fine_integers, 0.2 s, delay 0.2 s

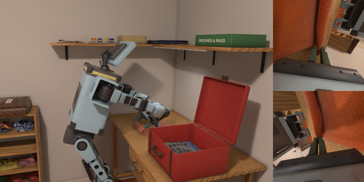R 411 1 53, -80 1 -60, 60 -1 -80, 6. L 392 221 42, -80 0 -60, -60 1 80, 13. Base. Camera -198 -1783 767, 28 94 -21, 96 -28 2
41132,113,5267,-16787,-16572,8294,564,39185,22146,4206,16612,-16695,-8251,1267,0,0,0

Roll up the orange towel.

41510,8,3593,-17486,-17236,7579,2065,39690,22089,3171,16637,-16714,-8232,1015,-15,4,0
